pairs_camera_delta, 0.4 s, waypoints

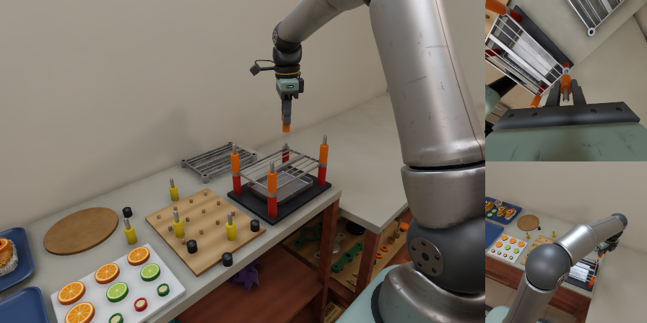R 128 -126 839, 6 88 47, -1 -47 88, 20. Base. Camera 471, -5 -88 -47

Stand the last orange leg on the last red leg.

position x=+1 y=+22 z=+12 rotation rx=+0.1 ry=+0.2 rz=+0.3 grip=-10
